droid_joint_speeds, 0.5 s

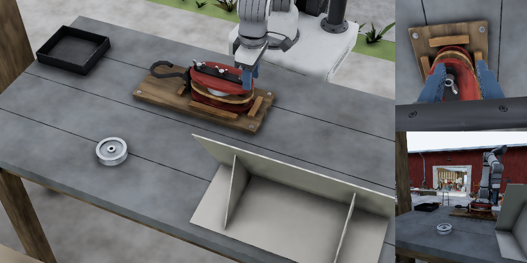R joints -18 6 117 0 57 -79, 451 124 961, 0 0 -100, 99 12 0, 40. Torso joints 387. Base. Camera 1413 615 1932, -56 -39 -73, -53 84 -4

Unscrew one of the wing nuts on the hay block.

[0.06, -0.06, 0.07, 0.00, -0.01, -0.06, 0.64, 0.000, 0.000, 0.000, 0.000]
